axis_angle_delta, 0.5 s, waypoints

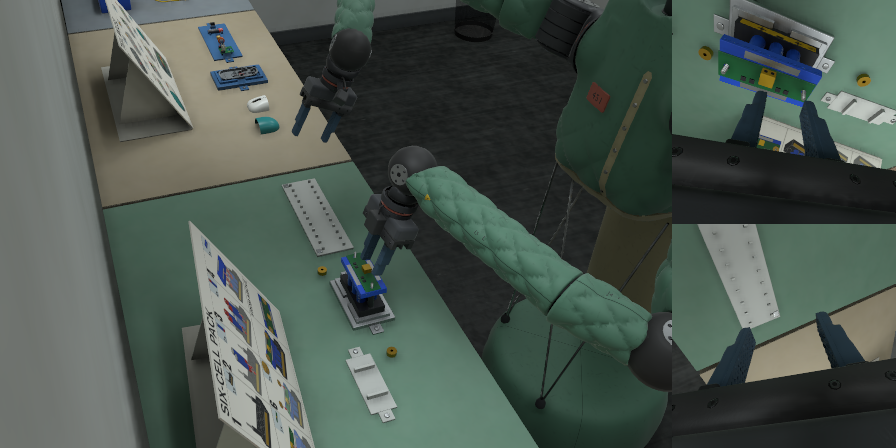R 706 -332 960, 41 -5 -91, 90 -12 42, 64. L 762 50 909, 31 -4 -95, 2 100 -4, 36. Base. Camera 1331 958 1886, -36 -68 -64, -89 46 2

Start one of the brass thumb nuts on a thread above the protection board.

right position: 0.0 0.0 0.0; rotation: 0.60 0.79 0.07 0.4
left position: 1.9 11.2 -3.1; rotation: -0.10 0.52 0.85 30.8
base: 0.0 0.0 0.0
